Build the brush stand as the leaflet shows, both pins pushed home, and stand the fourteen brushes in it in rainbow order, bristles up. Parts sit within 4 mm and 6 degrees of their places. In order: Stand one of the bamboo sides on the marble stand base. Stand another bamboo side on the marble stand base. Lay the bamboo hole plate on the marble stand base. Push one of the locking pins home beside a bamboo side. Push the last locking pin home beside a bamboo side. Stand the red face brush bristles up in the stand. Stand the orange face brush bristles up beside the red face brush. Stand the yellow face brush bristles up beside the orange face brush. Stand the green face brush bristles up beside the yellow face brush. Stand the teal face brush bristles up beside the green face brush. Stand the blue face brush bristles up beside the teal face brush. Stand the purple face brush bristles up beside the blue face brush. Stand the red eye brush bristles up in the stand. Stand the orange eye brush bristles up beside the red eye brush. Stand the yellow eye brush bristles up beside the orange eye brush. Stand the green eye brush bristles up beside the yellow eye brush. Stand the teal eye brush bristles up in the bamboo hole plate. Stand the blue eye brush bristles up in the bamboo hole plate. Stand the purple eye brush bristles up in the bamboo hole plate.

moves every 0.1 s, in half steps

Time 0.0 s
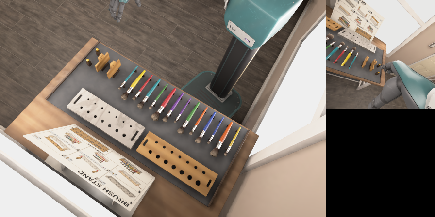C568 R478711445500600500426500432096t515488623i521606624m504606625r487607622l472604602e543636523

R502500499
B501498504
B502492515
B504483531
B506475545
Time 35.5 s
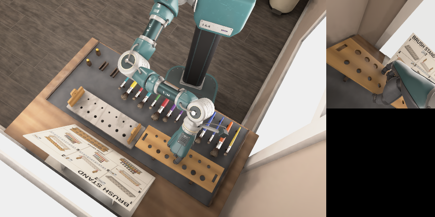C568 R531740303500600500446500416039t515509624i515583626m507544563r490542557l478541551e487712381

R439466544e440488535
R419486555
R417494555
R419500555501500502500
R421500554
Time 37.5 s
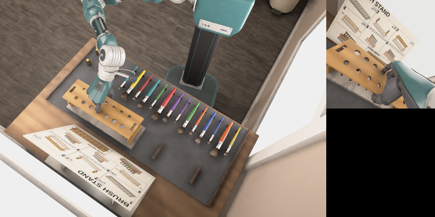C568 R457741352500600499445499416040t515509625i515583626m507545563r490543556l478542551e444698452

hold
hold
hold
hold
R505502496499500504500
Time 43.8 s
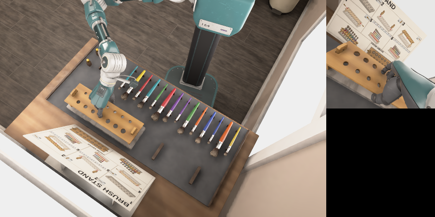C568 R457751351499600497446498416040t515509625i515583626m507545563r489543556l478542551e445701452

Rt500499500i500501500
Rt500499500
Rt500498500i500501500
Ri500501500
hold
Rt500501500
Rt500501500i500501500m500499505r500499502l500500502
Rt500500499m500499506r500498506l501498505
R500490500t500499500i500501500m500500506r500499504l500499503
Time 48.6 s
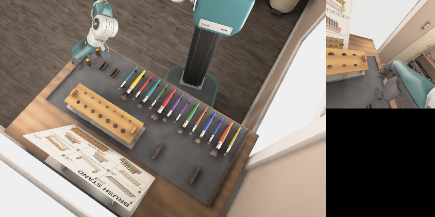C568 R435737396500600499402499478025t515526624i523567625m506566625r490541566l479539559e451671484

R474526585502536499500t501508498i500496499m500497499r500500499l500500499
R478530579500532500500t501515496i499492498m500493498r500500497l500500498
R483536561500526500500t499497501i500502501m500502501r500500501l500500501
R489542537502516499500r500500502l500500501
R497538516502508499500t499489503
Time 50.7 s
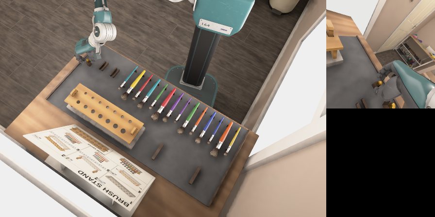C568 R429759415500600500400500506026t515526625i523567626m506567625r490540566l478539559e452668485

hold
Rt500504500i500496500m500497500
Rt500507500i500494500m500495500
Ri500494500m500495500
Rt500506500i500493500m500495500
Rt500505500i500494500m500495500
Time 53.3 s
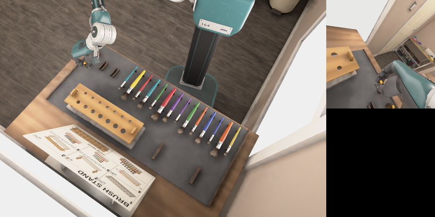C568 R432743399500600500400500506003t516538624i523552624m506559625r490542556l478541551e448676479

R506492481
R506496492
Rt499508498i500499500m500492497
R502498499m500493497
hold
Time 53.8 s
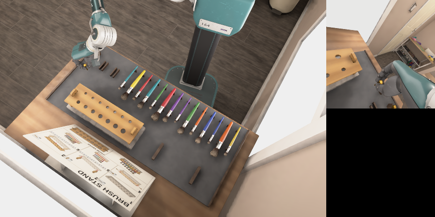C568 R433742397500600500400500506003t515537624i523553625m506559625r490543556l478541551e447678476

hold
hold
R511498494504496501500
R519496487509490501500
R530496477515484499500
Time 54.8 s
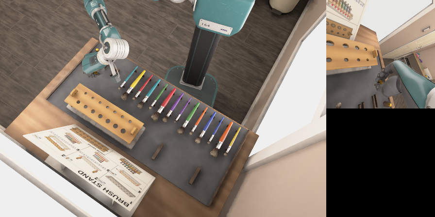C568 R447740386499596527403505478003t515538624i523553625m506559625r490543556l478541551e444693458

R547496465525476498500t498508497i500500499m500492496e497510429
R545496466523476499500e496472432
R545494466523476499500e498458431
R548496467525474498500t498510497m500491496e503456427
R549496464527474497500e508460423
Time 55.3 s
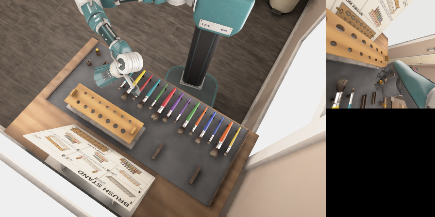C568 R458740377492588548410514458004t515537624i523553624m506559625r490543556l478541551e444689438

R549494464527474497500e514462422
R549496464527474497500t499511496i500499500e516464423
R549496464525474498500m499490495
R552494466525474498500
R552496466525474500500t499511496
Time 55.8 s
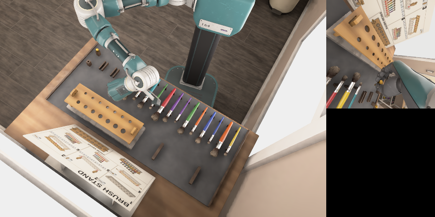C568 R470738369481576563422527444003t515538624i524553624m506559625r490543556l478541551e449681417

R549496464525474500500t499512496
R552498466527474497500e538472432
R552498468526474495500e545470432
R552496466527474497500e548468435
R552496466525474498500e551470438
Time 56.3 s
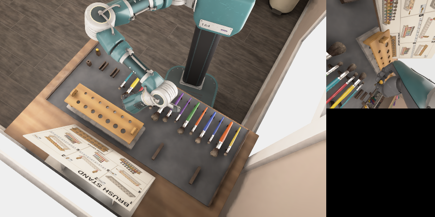C568 R482737359466559573437544435003t515538624i524553624m506559625r490543556l478541551e460673398

R550496466525474498500e556470441
R550498468525474498500e559474444
R550496468525474498500e562474447
R552496468527474497500e564478451
R550496468527474497500e567480454
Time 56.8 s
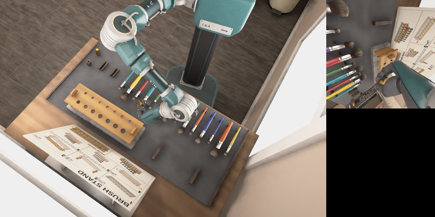C568 R496736349447540575457563435003t515538624i524553624m506559625r490543556l478541551e477666383

R550498468525474498500e570482457
R548498467525474498500e569494460
R542504461525474498500m500489495e563514462
R533512453527474497500e560526465
R518520441527474497500
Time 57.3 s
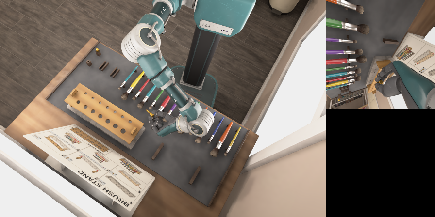C568 R505736339432526568472577443003t515538624i524553624m506559625r490543556l478541551e495666372

R506528430525474498500
R498532427525474498500e556562473
R497532429523476499500e554572478
R492532446518480498500e539568485
R485528467512486498500
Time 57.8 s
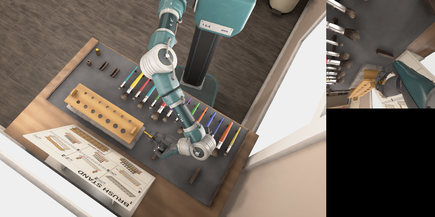C568 R504744320418514556485589456003t515538624i524553624m507559625r490543556l478541551e509682366

R479520488506492500500e499536503
R480510505
R485508511
R491502510e494494500
R496500506e500492500
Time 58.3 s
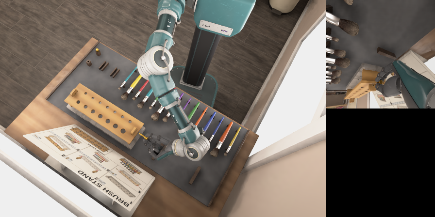C568 R499748319417512554486590458003t515538624i524553624m507559625r490543556l478541551e506685367

hold
hold
hold
hold
R494502502
R486506503
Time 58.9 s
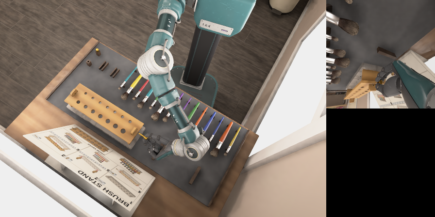C568 R499748319416512554486590458003t515538624i524553624m507559625r490543556l478541551e506685367

R485506505
R492504507
R497504505
R497506505
R496506506
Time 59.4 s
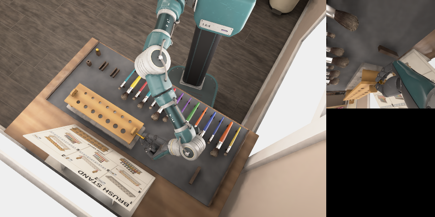C568 R496750320417512554486590458003t515538624i524553624m507559625r490543556l478541551e504685367

R494504506
R494502506501500502500
R492500509503500503500
R492500509504500507500
R492502509505500509500
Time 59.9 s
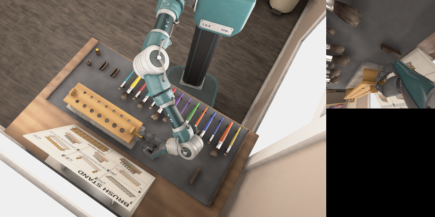C568 R494750322416509554484590460003t515538624i524553624m507559625r490543556l478541551e503686368

R496500506504500507500
R496500506
Rt499513495
hold
hold
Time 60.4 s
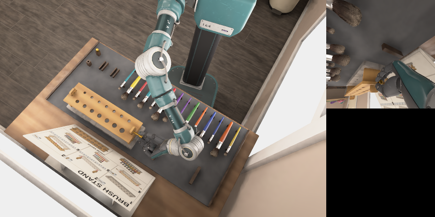C568 R494750322416505554481590462003t515538624i524553624m507559625r490543556l478541551e504687367

R502496499497500497500
R507494496496500493500
R506494494495500491500
R503496495496500493500
R498498501
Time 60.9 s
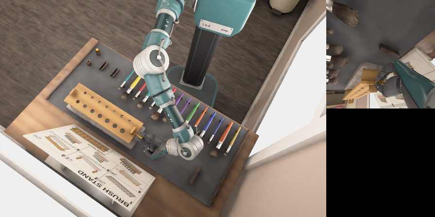C568 R494750321416511553486590459003t515538624i524553624m507559625r490543556l478541551e503686368

R494502506
R491502510501500502500
R489500510504500505500
R488500508505502509500
R488502508505502509500
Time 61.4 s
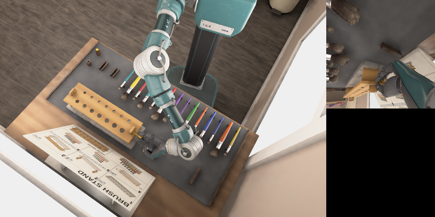C568 R493750321416507553483590461003t515538624i524553624m507559625r490543556l478541551e502686368

hold
R489500510
hold
hold
Rt500512496i499496499m499490496
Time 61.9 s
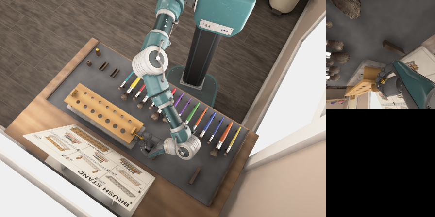C568 R491750323416506554481591462000t515542623i523552624m506556624r490543556l478541551e502687368

Rt501509497m499496499
hold
hold
R504498501i499496498m500495497
R506498500
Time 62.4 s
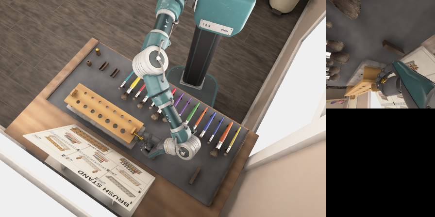C568 R491750322416505554481590462000t516543623i523551624m506556624r490543556l478541551e502687368

Rt500508497m500495498
hold
hold
R497500505
R494500506
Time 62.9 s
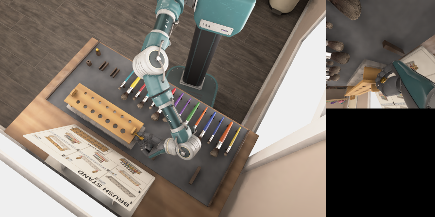C568 R491750323416505554481591462000t516543623i523551624m506556624r490543556l478541551e502687368

R492498507t499508497
R492498507
R494498506
R494498506t500506498i499497499m500496498
Rt500502500i500499500m500499500
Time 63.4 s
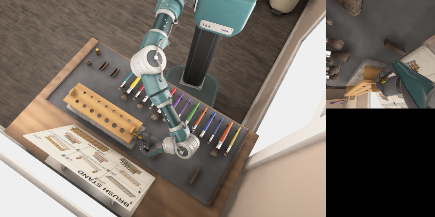C568 R490750323416506554482591462000t516542623i523551624m506556624r490543556l478541551e500686369

Rt500499500i500501500m500501500
Ri500502500m500502500
Rt500499499i500503500m500503500
Rt500498500i500504501m500503501
Rt500494500i501509501m500506501r500499502l500499501
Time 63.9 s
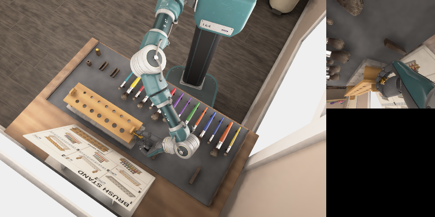C568 R490750323416506554482590462001t515539623i523553623m506558624r490543556l478541551e500686369

Rt500492501i501512502m500508502r500497503
Ri501513502m501509502r500498506l500499504
Rt500496501i500506501m501510503r500499504
Ri500500501m501511504l501499506
Ri500498500m501511504r500501504
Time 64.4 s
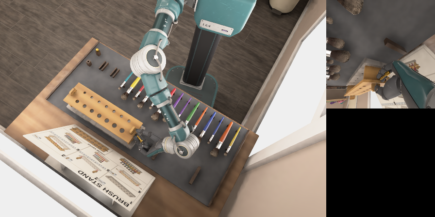C568 R490750323416506554481590462017t515531624i524565625m506562623r490540561l478540556e500686369

Rt500499500m501510504r500500504l501499504
Rm501510504r500500503
R496500506m501510504r500500502
Rm501509504
Rm501509504
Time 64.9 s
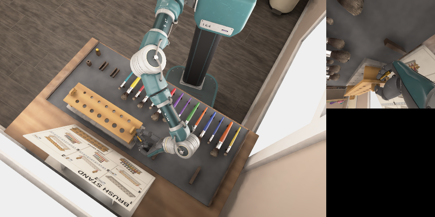C568 R490750323416506553482590461020t515530624i524563625m507567625r490540566l479539560e500686369

Rm500508504
Rm499497500
Rm499494499
Rm500493498
Rm500494498
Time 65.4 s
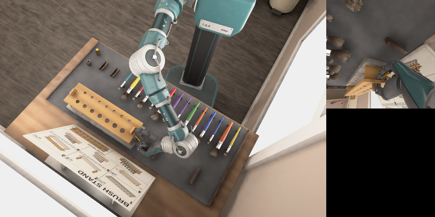C568 R489750324416505554481591462020t515530624i524563625m506568627r490540566l479539560e499686369

hold
Rm500496498
Rt500501500i500499500m500497499
Rt500507498i500497499m500495498r500500498l500501499
Rt500499500i500501500m500499500r499500500l500500499
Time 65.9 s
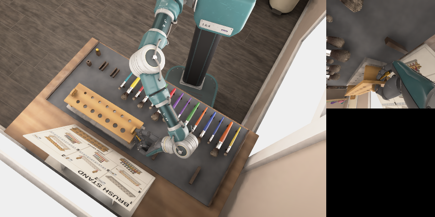C568 R489750324416505554481591462013t515534623i524561625m507563625r490540565l479539559e499686369

Rt499498500i500501500l500500501
Ri500502501r500500501l500500501
Rt500499501
Rm499499500
R504498501
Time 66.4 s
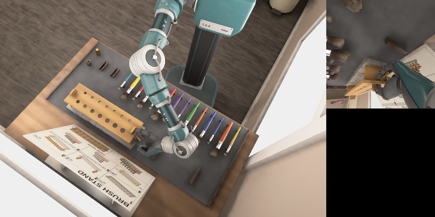C568 R489750324416505554481591462019t515530624i524564626m506564626r490540566l478539560e499686369

R509498497
R513498496m500498499
R515498495
R515496495
R516496492501500497500
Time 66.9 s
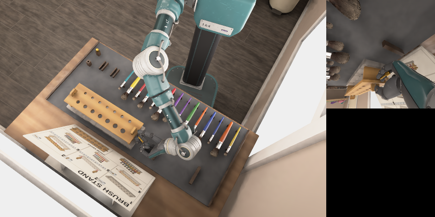C568 R492750322416505554481591462018t515530625i524564626m506563625r490540566l478539560e502687368

R518498492502498493500
R517498494501498491500e511496496
R514496497501500491500
R511494496502500489500
R511494496502498489500m500501501
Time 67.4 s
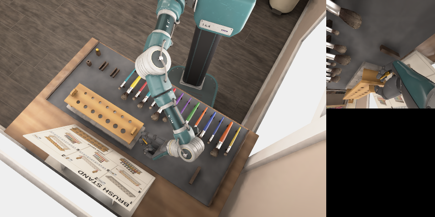C568 R495749320416512553490593464018t515530625i524564626m506563625r490540566l478539560e504686367

R511496496501498491500
R513496496501500491500
R513496496503500490500
R512496498503498490500
R512496498502498489500
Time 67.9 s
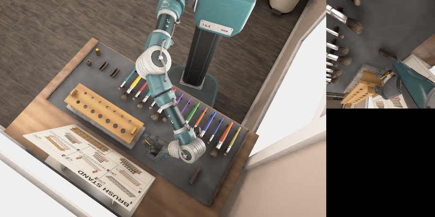C568 R498749319417518553498594466018t515530625i524564626m506564626r490540566l478539560e505686367

R513494496501500489500
R513496496501500491500
R513496496503500490500
R512496498503498490500
R512496498501498491500
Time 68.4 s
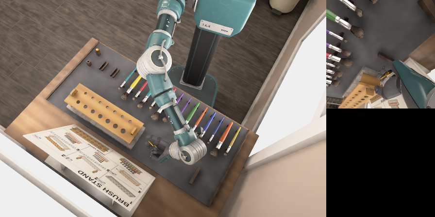C568 R501749317419525552508594468018t515530625i524564626m506564626r490540566l478539560e505685367

R508496499500500494500
R506498498501500496500
hold
hold
R503498503
hold
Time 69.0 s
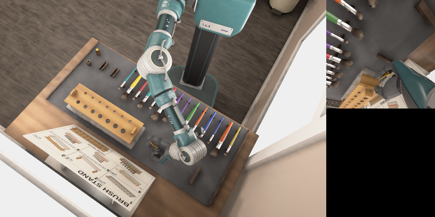C568 R502748316419527552511594468018t515530625i524564626m506564626r490540566l478539560e505685367

hold
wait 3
R499498504
R497498505
hold
hold
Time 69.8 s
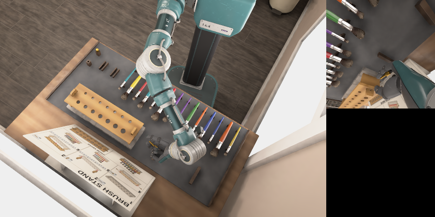C568 R501748317419527552511594468018t515530625i524564626m506564626r490540566l478539560e504685367

hold
R512504498500500494500t500505500i500494500m500494500
R519508494499498490500t500505499i500497499m500497499l500500499
R525512492499496485500t500502500i500497500m500497500l501500500
R529512492499496484500t500503499i500498499m500497499
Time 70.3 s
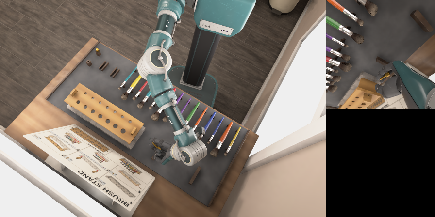C568 R505750315421533551518593468010t515535624i524560625m506560625r490540566l479539559e506686367

R529512492499496484500t501507498i499495499m500495498r500500498l500500499
R527512491499496484500t500501500i500499500m500499500r500499500l499500500
R527512491499496484500t500503499i500498500m500498499r500500499l500500499
R527512491499496484500t499497501i500501501m500501501r500500501l501500501
R527512491499496484500e510526499
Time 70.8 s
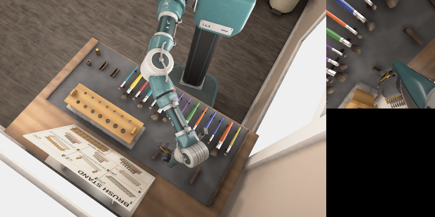C568 R512754312425546548533589468003t515538623i524557625m506557625r490540565l479539559e507688367

R527512491499496484500e512532498
R525512492499496484500
R525512492499496484500
R520510495497496484500
R512506498495498485500
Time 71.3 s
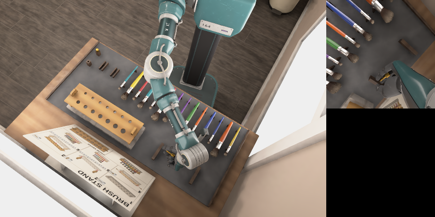C568 R518758309431557545548582468007t515536624i523558626m506558625r490540566l479539560e509693367

R504502501493498485500
R503500501492500488500
R501500502492500488500
R501500504492500488500
R501500504492500488500
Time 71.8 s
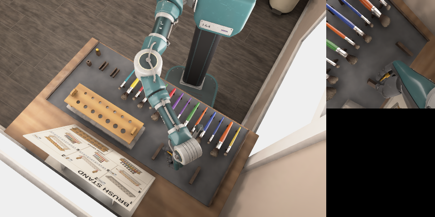C568 R519759309440569539558572462007t515536624i523558626m506558625r490540566l479539560e500694369

R501500502492500490500
R501500502492500490500
R503500501492500488500
R503500501492500488500
R501500502494500487500
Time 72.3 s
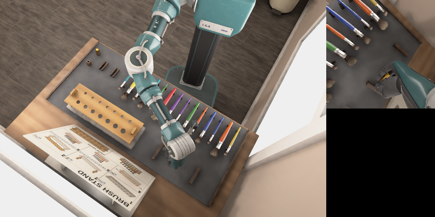C568 R519760309447578534565563457007t515536624i523558626m506558625r490540566l479539560e493695372

R501502504494500487500
R501502504492500488500
R503500501492500488500
R501500502492500490500
R501500502492500490500
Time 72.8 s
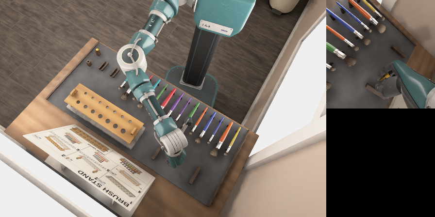C568 R519761309456585528571552453007t515536624i523558626m506558625r490540566l479539560e486697376

R501500502492500488500
R501500502494500487500
R501500502494500489500
R503500501493500492500
R503500501496500493500
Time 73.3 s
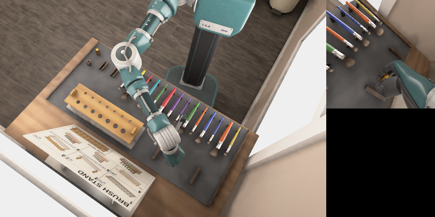C568 R519761308464591523576542450007t515536624i523558626m506558625r490540566l479539560e481699380

hold
hold
hold
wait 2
R501498504497500497500
R501498504493500492500e483498512
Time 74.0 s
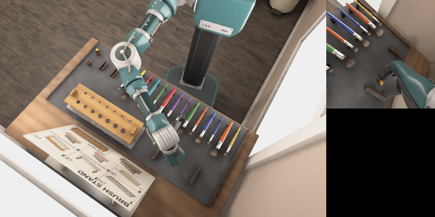C568 R520761309467592522577540450007t515536624i523558626m506558625r490540566l479539560e480700381

R499498503492500488500
R501496502491500486500
R501496502491500486500
R501496504492500488500
R501496502492500488500
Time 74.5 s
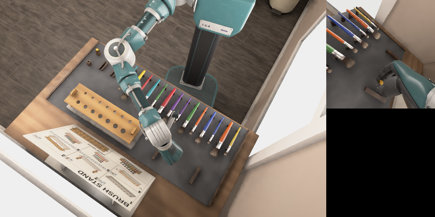C568 R519761309477596515580528447007t515536624i523558626m506558625r490540566l479539560e474701385

R501496504491500486500
R499496503491500486500
R499496503491500486500
R501498504491500486500
R501496502491500486500
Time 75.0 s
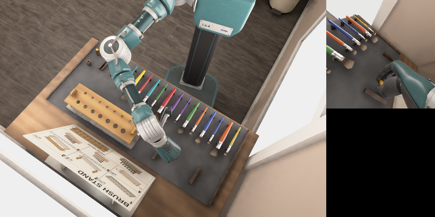C568 R519760309490599506583511445007t515536624i523558626m506558625r490540566l479539560e470705391

R501496504492500488500
R501496504492500490500
R499498503495500491500
hold
R503498501499500496500
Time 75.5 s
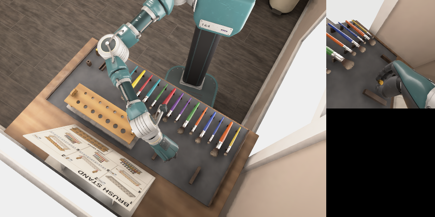C568 R519760309499600501584501445007t515536624i523558626m506558625r490540566l479539560e467708394

hold
hold
hold
hold
R499482504501500504500
R494464508503500508500
